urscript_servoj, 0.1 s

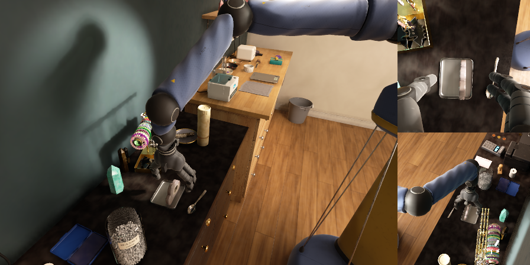R joints 91 31 -120 73 -74 7 -7, 852 -357 887, -13 -16 -98, -76 65 0, 115, tips 0 -72 177, 15 66 178, -15 65 178. Torso joints 839. Camera 1010 261 1540, -32 -77 -56, -93 37 3
servoj([1.5876, 0.5468, -2.0915, 1.2751, -1.2868, 0.1252, -0.1284])
rq_move(63)
set_thumb([0.000, -0.072, 0.177])
set_index([0.015, 0.066, 0.178])
set_middle([-0.015, 0.065, 0.178])
set_torso([0.839])

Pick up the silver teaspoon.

servoj([1.6052, 0.5593, -2.0811, 1.2998, -1.3027, 0.1256, -0.1126])
rq_move(90)
set_thumb([0.000, -0.065, 0.177])
set_index([0.015, 0.054, 0.178])
set_middle([-0.015, 0.053, 0.178])
